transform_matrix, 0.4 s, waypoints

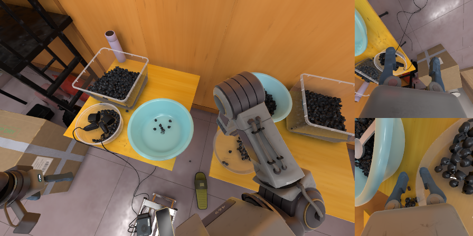R 249 -444 35, 1 -66 -75, -87 36 -33, 24. L 371 270 264, 0 0 -100, 0 100 0, 72. Base. Head -32 66. Camera 211 -31 665, 35 -21 -91, -52 -85 0
right matrix: -0.490 -0.872 0.015 0.249 -0.660 0.360 -0.659 -0.444 0.570 -0.333 -0.752 0.035; gripper: 0.024
left matrix: -1.000 0.000 0.000 0.371 0.000 1.000 0.000 0.270 0.000 0.000 -1.000 0.264; gripper: 0.072
base: 0.000 0.000 0.000
head: -0.551 1.149

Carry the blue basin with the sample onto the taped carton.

right matrix: -0.490 -0.872 0.015 0.242 -0.660 0.360 -0.660 -0.415 0.570 -0.333 -0.751 0.077
